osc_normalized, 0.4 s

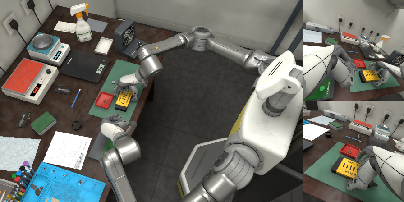R 641 88 19, -6 32 -95, 98 22 1, 38, tips 13 13 130, 17 89 132, 7 47 70, -11 45 62. L 581 229 116, 24 -78 -57, -96 -29 0, 0, tips 23 -48 87, 19 -52 135, 6 -47 80, -11 -44 71. Camera 191 632 1109, 26 -46 -85, -86 -51 1

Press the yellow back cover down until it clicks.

[0.018, -0.116, 0.011, 0.000, 0.000, 0.000, 0.23, -0.002, -0.009, 0.000, 0.001, 0.008, -0.005, 0.000, -0.001, 0.048, 0.000, -0.012, 0.042, 0.037, -0.079, -0.035, 0.026, -0.004, -0.042, 1.00, 0.000, 0.000, 0.000, 0.000, 0.000, 0.000, 0.000, 0.000, 0.000, 0.000, 0.000, 0.000]
